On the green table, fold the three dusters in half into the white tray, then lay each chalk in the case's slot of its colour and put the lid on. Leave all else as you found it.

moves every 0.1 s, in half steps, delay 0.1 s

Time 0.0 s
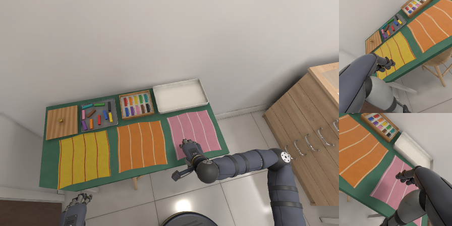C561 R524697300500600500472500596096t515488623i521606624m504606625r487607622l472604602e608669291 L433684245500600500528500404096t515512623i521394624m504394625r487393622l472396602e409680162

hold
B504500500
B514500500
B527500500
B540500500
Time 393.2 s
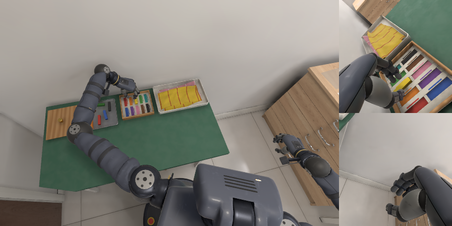C561 R637702317501598517505483598025t515527625i521567625m504567625r488567621l472569609e670663212 L450712390501600500400501497020t515471624i524436625m507436625r490460566l479461559e415667315

L475502494500534500500
L475502494500534500500
L475502494501534502500
L475502494501534502500
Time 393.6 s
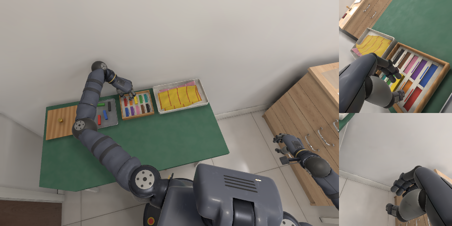C561 R637702317501598517505483598025t515527625i521567625m504567625r488567621l472569609e670663212 L445712388501600500402501522022t515471625i524435625m507435625r490460566l479461559e419667320

L498502501500502500500
hold
hold
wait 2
L496502501500496500500
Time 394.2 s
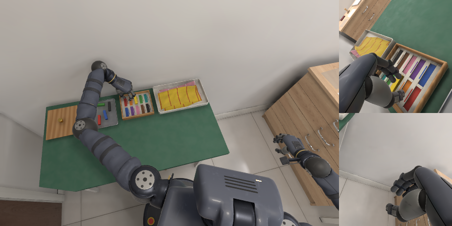C561 R637702317501598517505483598025t515527625i521567625m504567625r488567621l472569609e670663212 L445712388501600501403501522022t515471625i524435625m507435625r490460566l479461559e419667320

L492502501500492500500
L489500498500490500500
L485498494500486500500
L481500494498482501500
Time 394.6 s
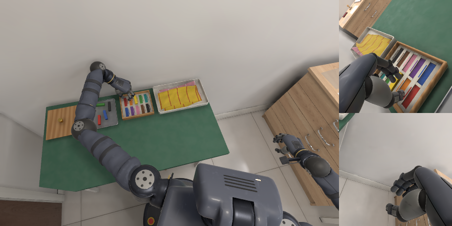C561 R637702317501599517505483598025t515527625i521567625m504567625r488567621l472569609e670663212 L443712388501600500402501517022t515471625i524435625m507435625r490460566l479461559e418667319

L479500495498480501500
L475500494500478500500
L470500493501474502500
L465502491501474502500
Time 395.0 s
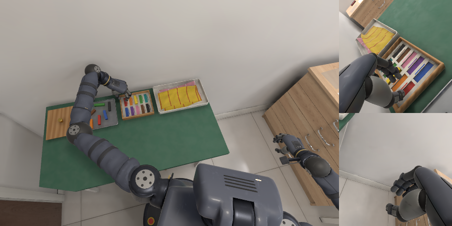C561 R637702317501598517505483598025t515527625i521567625m504567625r488567621l472569609e670663212 L439713387501600500400501502022t515471625i524435625m507435625r490460566l479461559e415667314

L458504489500478500500
L450508490500482500500
L445510487500486500500
L447516487500490500500
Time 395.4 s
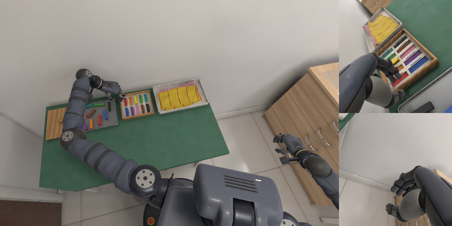C561 R637702317501598517505483598025t515527625i521567625m504567625r488567621l472569609e670663212 L429713385500600500401500485022t515471625i524435625m507435625r490460566l479461559e411666308

L452522489500492500500
L463530492
L477534495500498500500
L489532498
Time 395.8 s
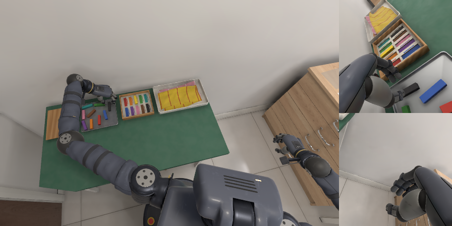C561 R637702317501598517505483598025t515527625i521567625m504567625r488567621l472569609e670663212 L419718383500600500402500479022t515471625i524435625m507435625r490460566l479461559e409666305

L495528498
L499522498
L500516500
hold
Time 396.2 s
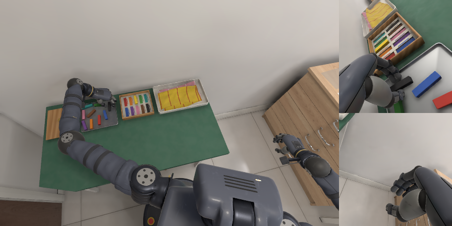C561 R637702317501598517505483598025t515527625i521567625m504567625r488567621l472569609e670663212 L417725382500600500402500478022t515471625i524435625m507435625r490460566l479461559e410667305

hold
hold
Lt500494500i500504500m500505500
hold
Lt500494500i500504500m500505500
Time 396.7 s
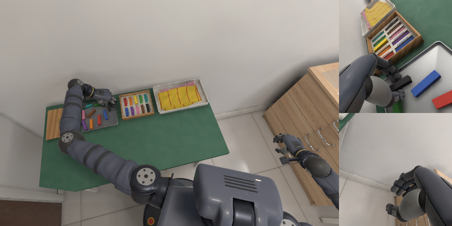C561 R637702317501598517505483598025t515527625i521567625m504567625r488567621l472569609e670663212 L417726382500600500402500478020t515470625i524436625m507436625r490460566l479461559e410667306

Lt500495500i500504500m500505500
Lt500500499i500504501m500501500
Lt500498499i499500500m500501499
Lt500492498i499501499m499503498r500500499
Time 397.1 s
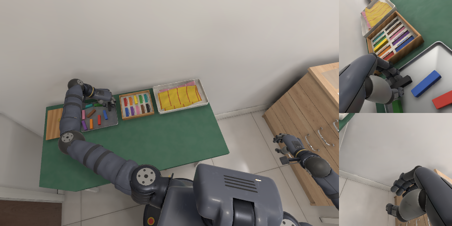C561 R637702317501598517505483598025t515527625i521567625m504567625r488567621l472569609e670663212 L417725382500600500402500478011t515466625i524440626m507440626r490460566l479461559e410667306

Lt501488497i499502498m499505498r500500497l500500497
Lt501487496i499505498m500506498l501500497
Lr500500497
Lr500500497l501499498
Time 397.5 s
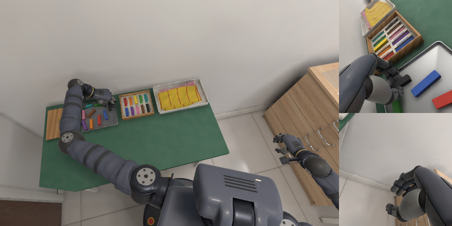C561 R637702317501598517505483598025t515527625i521567625m504567625r488567621l472569609e670663212 L417726382500600500402500478010t515464624i523439625m506440625r490460563l479461557e410667306

Ll501500498
Lt501490497r500500497l500500498
Lr500499497l500500498
hold
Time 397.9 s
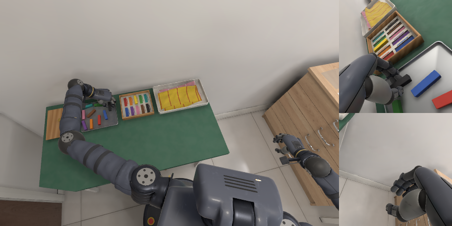C561 R637702317501598517505483598025t515527625i521567625m504567625r488567621l472569609e670663212 L417726382500600500402500478010t515464624i523439625m507440626r490460560l479460554e410667306

L500496500r500499498l500499498
L500488500
L502478499
L504470499t500490496r500499499l500499499
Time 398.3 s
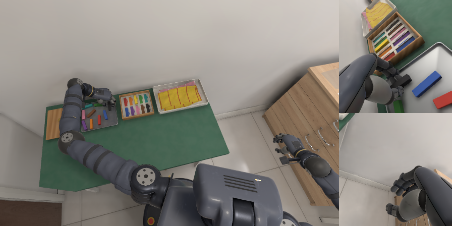C561 R637702317501598517505483598025t515527625i521567625m504567625r488567621l472569609e670663212 L417724382500600500402500478010t515464624i523439625m507440626r490459557l478459552e410667305

L515466499
L532468500501500497500
L551472499502500493500t500489497m499506497r500499499
L563476499501500491500
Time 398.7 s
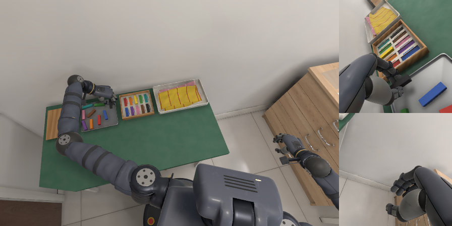C561 R637702317501598517505483598025t515527625i521567625m504567625r488567621l472569609e670663212 L422717382501600500402502478010t515464624i523439625m507440625r490458557l478459551e409666304

L569482497501502491500
L573492498503502490500
L575500497502500489500
L577500496502500489500
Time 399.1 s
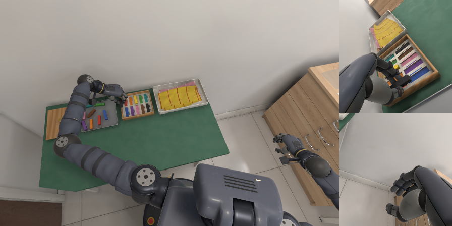C561 R637702317501598517505483598025t515527625i521567625m504567625r488567621l472569609e670663212 L438714382508600502403508479010t515464624i523439625m506440625r490458556l478459551e408665302

L577500496504502488500
L577500496504502488500
L575502497502500489500
L571506498501500491500
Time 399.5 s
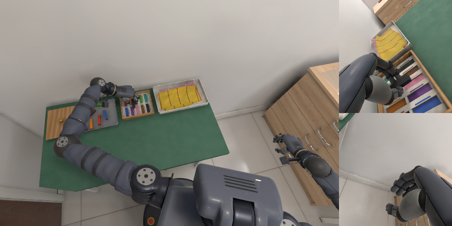C561 R637702317501598517505483598025t515527625i521567625m504567625r488567621l472569609e670663212 L456714381517599504403517480010t515464624i523439625m506440625r490458556l478459551e408665301

L565512499502500493500
L557516499502500495500
L544520499501500496500
L532522500
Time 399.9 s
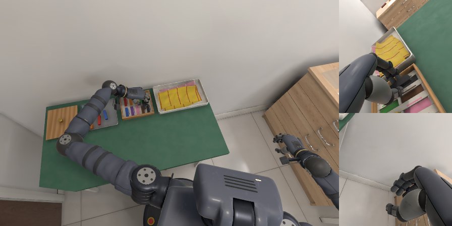C561 R637702317501598517505483598025t515527625i521567625m504567625r488567621l472569609e670663212 L470717381521598505404522481010t515464624i523439625m506440625r490458556l478459551e409667304

L516524499
L506520498
L502512499
Le499494503
